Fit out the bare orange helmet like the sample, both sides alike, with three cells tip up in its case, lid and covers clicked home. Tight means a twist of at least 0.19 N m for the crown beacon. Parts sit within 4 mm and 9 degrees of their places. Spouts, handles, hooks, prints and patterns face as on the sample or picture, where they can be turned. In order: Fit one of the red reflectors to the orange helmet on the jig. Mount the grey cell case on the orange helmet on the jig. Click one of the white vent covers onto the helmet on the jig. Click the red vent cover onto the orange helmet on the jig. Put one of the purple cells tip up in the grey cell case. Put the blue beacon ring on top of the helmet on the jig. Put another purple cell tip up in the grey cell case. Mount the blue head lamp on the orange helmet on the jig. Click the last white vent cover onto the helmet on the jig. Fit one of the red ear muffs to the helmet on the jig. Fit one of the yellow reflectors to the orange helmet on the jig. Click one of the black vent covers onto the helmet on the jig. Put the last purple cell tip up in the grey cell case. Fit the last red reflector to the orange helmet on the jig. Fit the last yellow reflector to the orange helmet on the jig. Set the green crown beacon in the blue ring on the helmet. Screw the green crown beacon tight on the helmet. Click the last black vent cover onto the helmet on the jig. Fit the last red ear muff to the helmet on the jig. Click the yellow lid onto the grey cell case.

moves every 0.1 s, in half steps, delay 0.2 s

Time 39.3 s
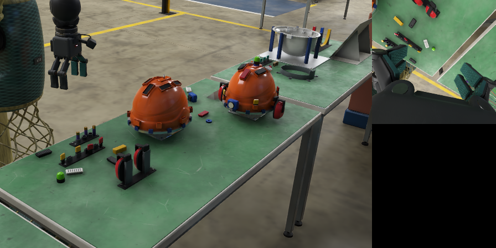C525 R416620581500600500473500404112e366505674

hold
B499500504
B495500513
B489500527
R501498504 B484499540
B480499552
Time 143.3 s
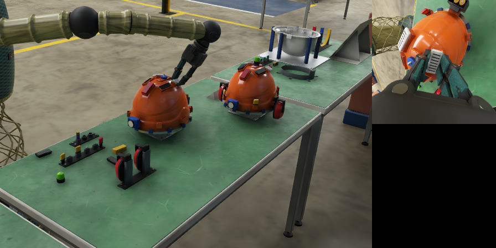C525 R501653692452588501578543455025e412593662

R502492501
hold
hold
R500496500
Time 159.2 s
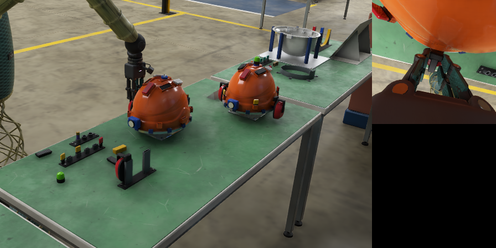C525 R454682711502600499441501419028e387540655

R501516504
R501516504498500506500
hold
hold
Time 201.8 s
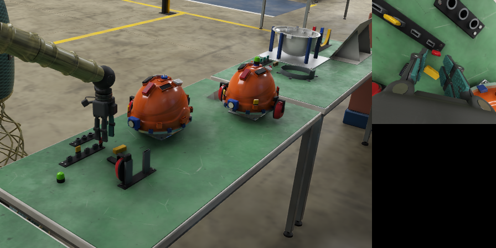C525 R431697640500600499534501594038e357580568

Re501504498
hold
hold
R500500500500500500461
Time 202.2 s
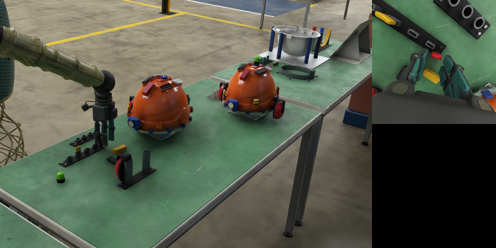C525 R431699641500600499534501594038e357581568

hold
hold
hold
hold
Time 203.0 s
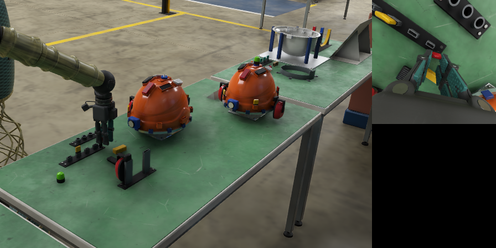C525 R432699640500600499534501594021e357581568

R500466500
R506456500
R517448499500498500500
R538446497500496500500e500486506
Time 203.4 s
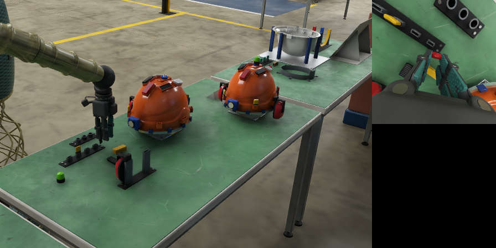C525 R432692640500600499534501594021e355578567

R562444495500494500500e516488517
R587444496500490500500e533486530
R606444500500488500500e548486543
R615446506500488500500e558490552
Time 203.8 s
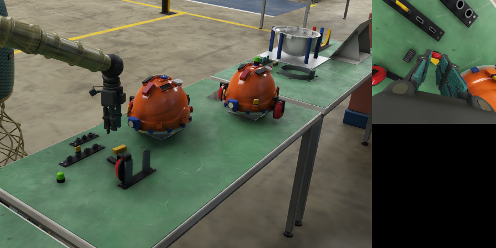C525 R445680639500600500530500596021e358575571

R618448511498488499500e562494558
R617452520499488498500e566496565
R616454532499486498500e569498572
R610454544499486498500e571502579
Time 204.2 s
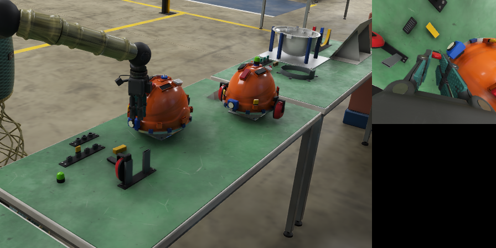C525 R470669642499600500521500598021e372573584

R605454554499486498500e571504585
R601454567499484498500e569506593
R594454577499484498500e567508599
R585456587499486498500
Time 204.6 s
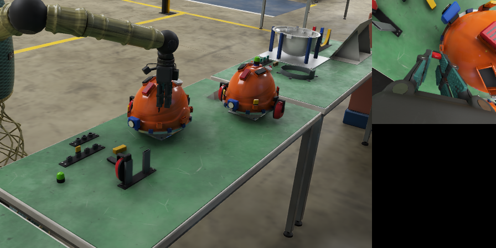C525 R493658653499600500510500600021e387574602

R576460595501486498500
R567470605501486498500
R560484609499486498500
R550510606499488498500e543534602
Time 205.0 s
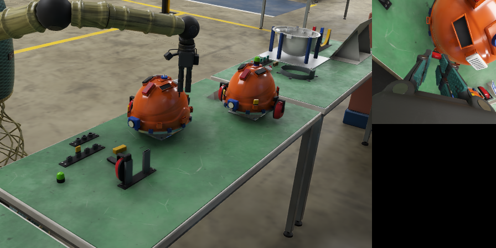C525 R509650673499600500499500600021e400577626

R540536599499490498500e540548591
R528566581501492498500
R519584562500494500500
R512584539500496500500
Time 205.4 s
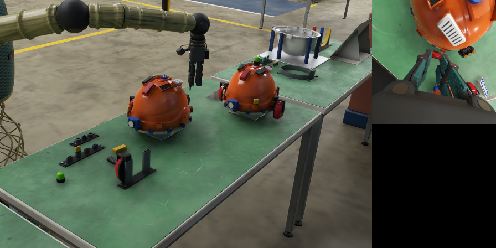C525 R518656694500600500491500600021e408586646

R506570523
R501544511
R499524504
hold
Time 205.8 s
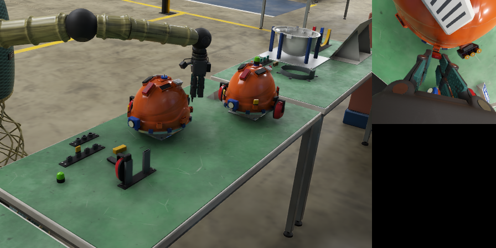C525 R520671700500600500489500599021e411594652

R500504500
R500500500
hold
hold
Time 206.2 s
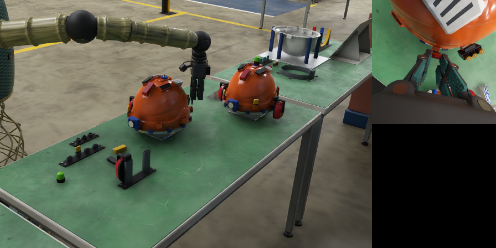C525 R520673700500600500489500599021e411595652

hold
hold
R501500498
hold
R498500499
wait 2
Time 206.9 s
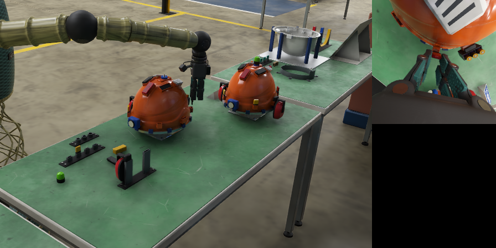C525 R520673700500600500489500599021e411595652

R499504502499498498500
R499510502
R500514500
R500516500
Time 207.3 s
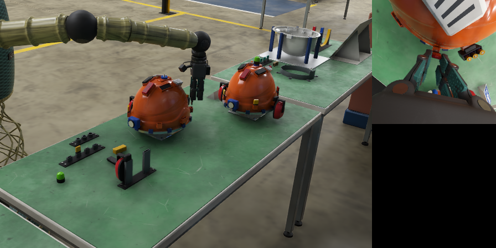C525 R520673700501600499488501599021e411595652

R500516500
R499514502
R499508502
hold
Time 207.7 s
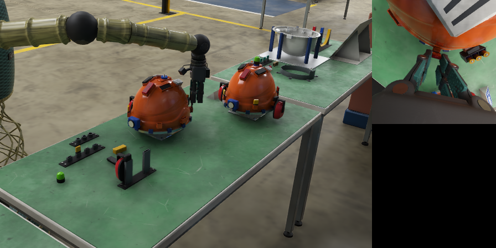C525 R520677700501600499488501599021e412596652

hold
R500504500
R500508500
R500514500
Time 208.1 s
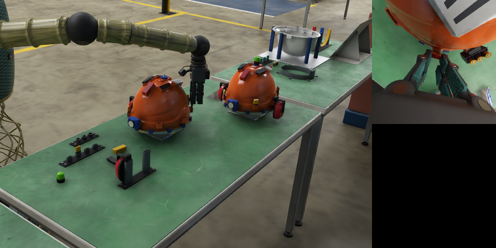C525 R520678700501600499488501599021e412597652

R500518500
R500518500e501514496
R498512499e504514495
Re502508494
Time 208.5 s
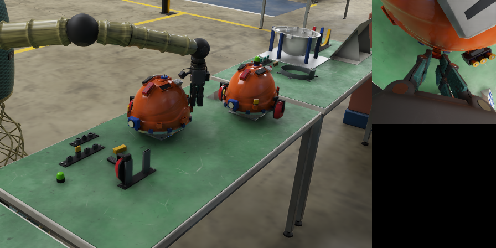C525 R520680700501600499488501599021e412599652

hold
hold
hold
R500506500
R500500500500500500511
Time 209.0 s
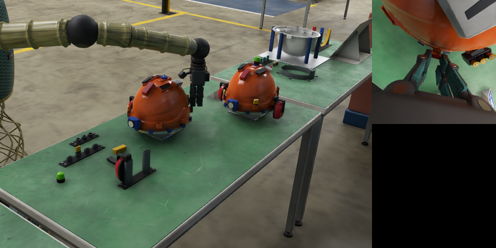C525 R520680700501600499488501599021e412599652

R500498500
hold
hold
hold
R499494502
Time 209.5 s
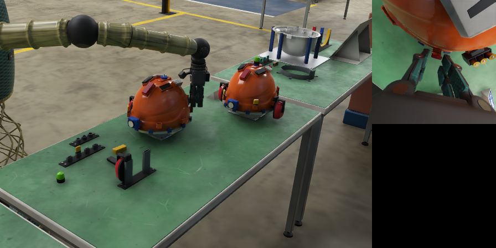C525 R520680700501600499489501599032e412599651

R498486501
R498470499
R499456498
R495438494
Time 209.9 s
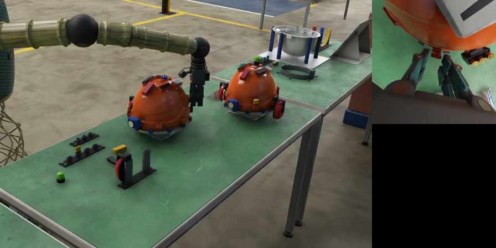C525 R520678700501600499489501599032e412597651

R491424489500502500506
R485406479500504500500
R478400469500506500500e478442460
R465408455500510500500e470440439
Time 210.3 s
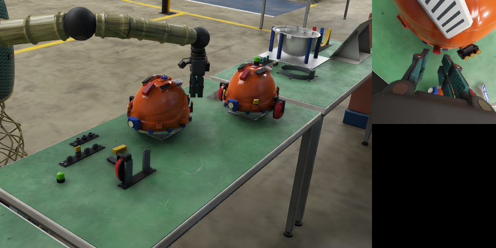C525 R519664698501600499490501599036e409587648

R455424439499512502500e463442427
R441446423499514502500
R431468413500518500500
R422488409502520501500
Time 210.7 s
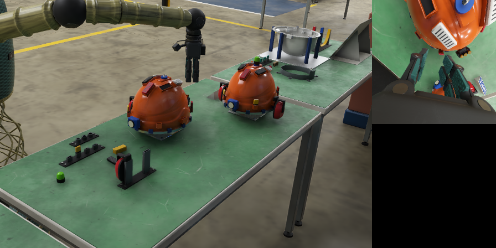C525 R511645687501600499497501600038e401574632

R417504407501520502500e436472390
R415518413499518502500e436484396
R414528417499520502500e435490402
R411538420501520502500
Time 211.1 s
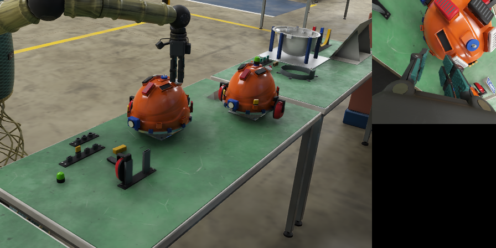C525 R494644667502600499511501599038e387566608

R409546426501518502500
R412552431499518502500
R411556434499518502500e437512423
R408558438499518502500e433518422
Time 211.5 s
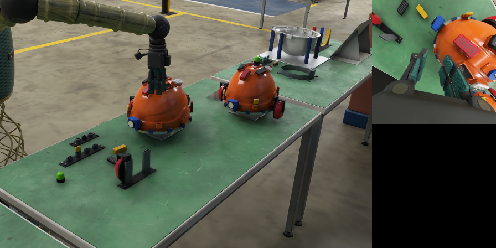C525 R475652651502600499525500597038e372565589

R405556441501518502500e432520426
R404556445501518502500e432522432
R404556449499518502500e429524436
R401556453499518502500e427530437
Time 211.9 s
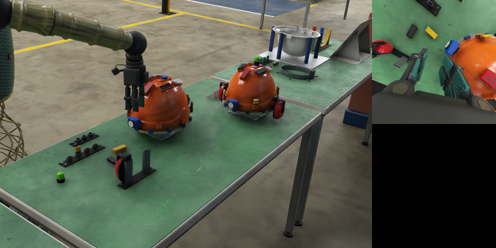C525 R455665637501600500538500593038e357570573

R401554454500518500500e424534438
R400556456499518502500e424538440
R400554463499516502500e426542447
R411548470499514502500e429544452
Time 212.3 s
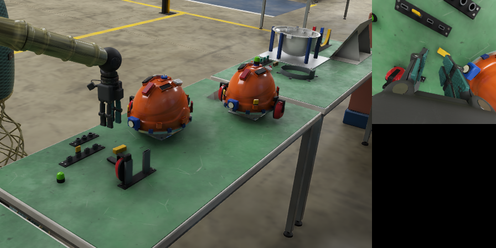C525 R434677626501600499550500587038e340577559

R424540476499512502500e436540461
R447528482499510502500
R467518491
R484508497
